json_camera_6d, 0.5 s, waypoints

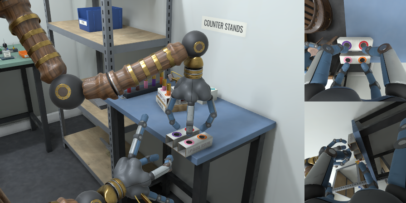R 29 182 941, 67 -30 68, -69 9 72, 40, tips 0 -30 179, 146 0 158, 0 30 179, -146 0 157. L 130 83 1018, 0 91 41, 16 -40 90, 64, tips 0 42 179, 42 0 179, 0 -42 179, -42 0 179. Base. Camera 1366, 0 -91 -40
{"right": {"position": [0.029, 0.182, 0.941], "rotation": [0.278, 0.948, 0.152, -0.689, 0.087, 0.720], "gripper": 0.040, "thumb": [0.000, -0.030, 0.179], "index": [0.146, 0.000, 0.158], "middle": [0.000, 0.030, 0.179], "ring": [-0.146, 0.000, 0.157]}, "left": {"position": [0.130, 0.083, 1.018], "rotation": [-0.988, -0.065, 0.141, 0.155, -0.400, 0.903], "gripper": 0.064, "thumb": [0.000, 0.042, 0.179], "index": [0.042, 0.000, 0.179], "middle": [0.000, -0.042, 0.179], "ring": [-0.042, 0.000, 0.179]}, "base": [0.000, 0.000, 0.000]}

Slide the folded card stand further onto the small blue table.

{"right": {"position": [0.029, 0.182, 0.941], "rotation": [0.278, 0.948, 0.152, -0.689, 0.087, 0.720], "gripper": 0.040, "thumb": [0.000, -0.029, 0.179], "index": [0.145, 0.000, 0.158], "middle": [0.000, 0.029, 0.178], "ring": [-0.146, 0.000, 0.158]}, "left": {"position": [0.129, 0.107, 1.030], "rotation": [-0.988, -0.065, 0.141, 0.155, -0.400, 0.903], "gripper": 0.065, "thumb": [0.000, 0.043, 0.179], "index": [0.043, 0.000, 0.179], "middle": [0.000, -0.042, 0.179], "ring": [-0.043, 0.001, 0.179]}, "base": [0.000, 0.000, 0.000]}
